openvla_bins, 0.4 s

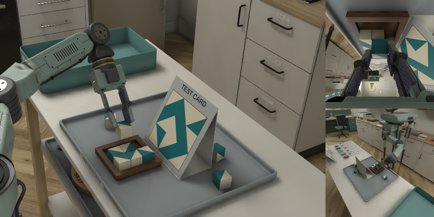R -116 30 1286, 31 95 -9, 86 -24 45, 34. Base. Camera 828, 4 -84 -53

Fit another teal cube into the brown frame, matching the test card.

123 134 133 122 129 124 0 128 128 128
